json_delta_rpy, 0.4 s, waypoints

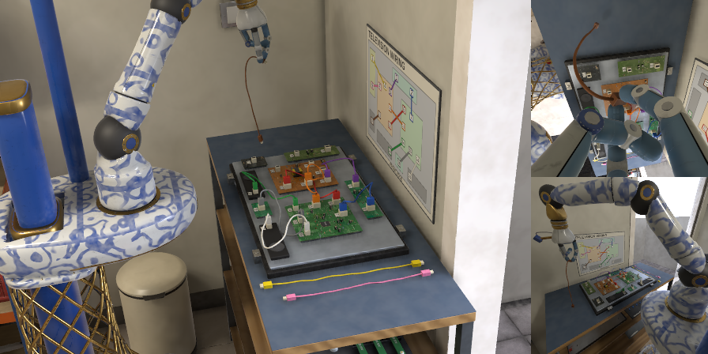R 489 358 322, 16 -7 -98, 80 -58 17, 19, tips 0 28 102, 11 2 148, -12 3 149. Base. Camera 105 -1632 1053, 16 86 -49, 97 -22 -6

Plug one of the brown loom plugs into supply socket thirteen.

{"arm": {"position": {"x": 3.8, "y": 10.9, "z": -4.2}, "rotation": {"roll": 8.0, "pitch": 11.5, "yaw": -24.1}, "grip": 0.03, "thumb": {"thumb_x": 0.0, "thumb_y": -0.1, "thumb_z": 0.1}, "index": {"index_x": -12.3, "index_y": -3.1, "index_z": -5.6}, "middle": {"middle_x": 12.4, "middle_y": -2.2, "middle_z": -5.3}}, "base": {"forward": 0.0, "left": -0.1, "turn_left": 0.0}}
